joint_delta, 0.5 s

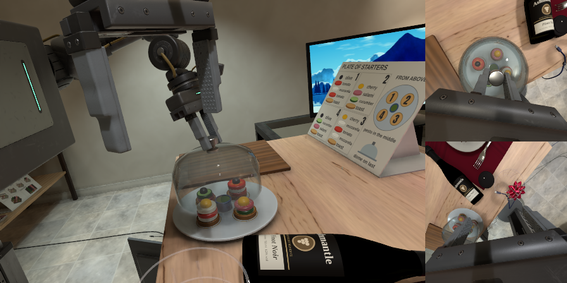R joints 137 31 -115 122 -69 34 -141, 431 -213 305, 0 0 -100, -64 -77 0, 110. L joints 109 23 -102 129 -68 -8 159, 461 97 178, 27 -20 -94, -60 -80 0, 31. Torso joints 803. Base. Camera 464 -451 349, 0 95 -30, 99 -5 -15

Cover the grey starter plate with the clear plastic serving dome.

R500501500501500500501500 L438493475492509429483492 B500500500
